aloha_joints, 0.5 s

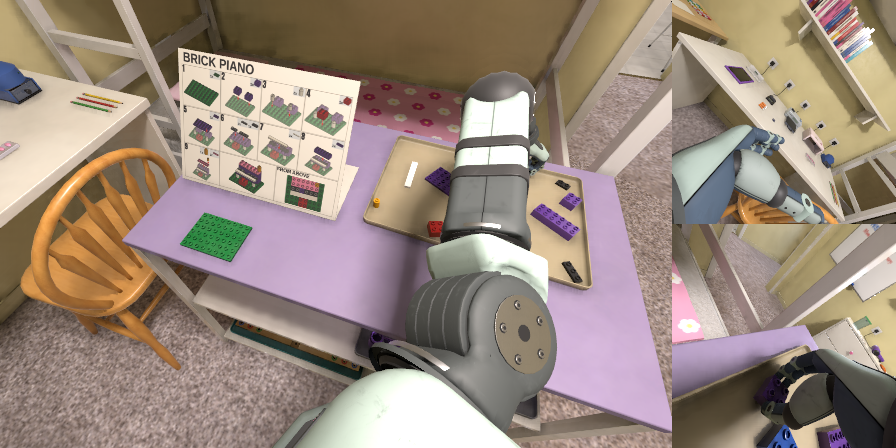R joints 119 59 -47 54 18 -38 60, 158 -807 26, 1 0 -100, -74 -67 -1, 26, tips 13 19 105, 20 58 106, 5 58 105, -8 34 50. L joints 150 38 -21 141 -67 50 17, 501 259 257, 78 -62 9, -61 -73 31, 81, tips 13 10 103, 18 -89 104, 3 -89 105, -11 -90 102. Torso joints 625. Base. Head -47 53. Camera 103 -56 589, 40 -44 -80, -74 -68 0
[2.614, 0.671, -0.362, 2.469, -1.171, 0.865, 0.298, 1.00, 0.013, 0.010, 0.103, 0.018, -0.089, 0.104, 0.003, -0.089, 0.105, -0.011, -0.090, 0.102, 2.081, 1.030, -0.815, 0.944, 0.311, -0.660, 1.041, 0.32, 0.013, 0.019, 0.105, 0.020, 0.058, 0.106, 0.005, 0.058, 0.105, -0.008, 0.034, 0.050, 0.625, 0.000, 0.000, 0.000, -0.827, 0.928]

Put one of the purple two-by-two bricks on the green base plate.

[2.614, 0.672, -0.364, 2.469, -1.172, 0.864, 0.297, 1.00, 0.013, 0.010, 0.103, 0.018, -0.089, 0.104, 0.003, -0.089, 0.105, -0.011, -0.090, 0.102, 2.363, 0.883, -1.021, 1.177, 0.352, -0.516, 1.004, 0.14, 0.015, 0.043, 0.097, 0.019, 0.045, 0.102, 0.004, 0.046, 0.101, -0.008, 0.035, 0.048, 0.625, 0.000, 0.000, 0.000, -0.825, 0.928]
